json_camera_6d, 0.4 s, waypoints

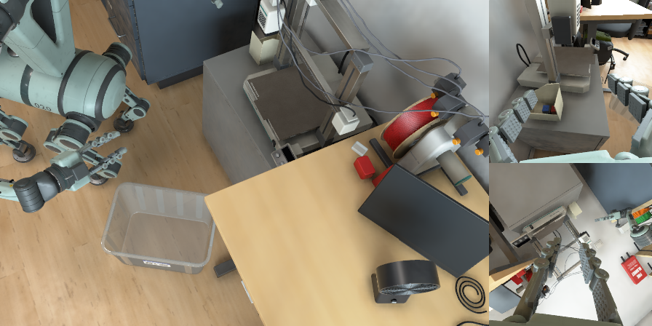R -332 -47 1134, 58 -48 65, -28 -87 -40, 34. L -28 -529 1440, 53 85 3, -74 47 -48, 116. Camera 1794, 9 -46 -88
{"right": {"position": [-0.332, -0.047, 1.134], "rotation": [-0.762, -0.050, 0.645, -0.279, -0.874, -0.397], "gripper": 0.034}, "left": {"position": [-0.028, -0.529, 1.440], "rotation": [0.423, -0.231, -0.876, -0.738, 0.473, -0.481], "gripper": 0.116}}

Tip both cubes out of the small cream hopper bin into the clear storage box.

{"right": {"position": [-0.280, -0.067, 1.184], "rotation": [-0.767, -0.451, 0.457, 0.070, -0.766, -0.639], "gripper": 0.034}, "left": {"position": [-0.028, -0.529, 1.440], "rotation": [0.423, -0.231, -0.876, -0.738, 0.472, -0.481], "gripper": 0.116}}
